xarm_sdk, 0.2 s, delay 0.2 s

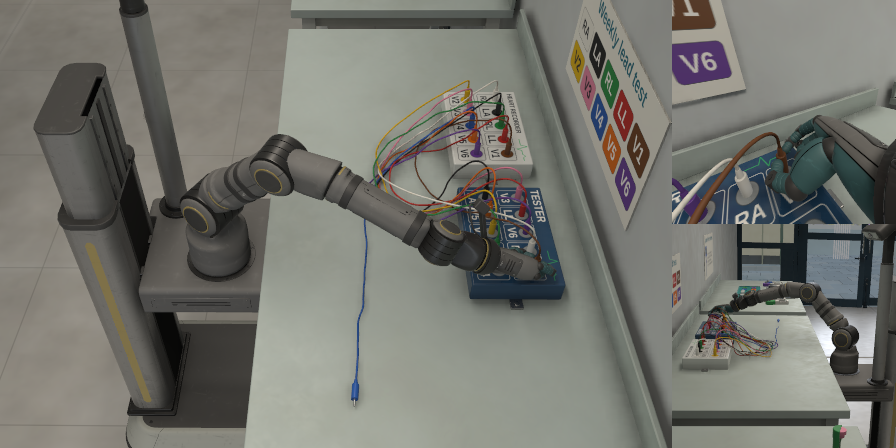R 686 -186 917, 59 57 -58, 72 -69 5, 6, tips 16 26 91, 15 51 92, 6 38 53. Base. Camera 331 -1053 1917, -1 69 -72, 100 1 -1
arm.set_servo_cartesian([685.6, -186.5, 916.9, 175.3, -54.4, 49.9])
arm.set_gripper_position(62)
arm.move_thumb(16.3, 25.8, 90.6)
arm.move_index(15.5, 50.7, 91.8)
arm.move_middle(5.6, 37.9, 53.5)
base.move(0.0, 0.0, 0.0)

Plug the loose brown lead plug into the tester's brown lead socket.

arm.set_servo_cartesian([684.9, -186.6, 928.0, 175.2, -54.4, 49.9])
arm.set_gripper_position(29)
arm.move_thumb(15.9, 28.4, 90.6)
arm.move_index(15.5, 49.2, 91.8)
arm.move_middle(5.6, 36.8, 59.2)
base.move(0.0, -0.2, 0.0)
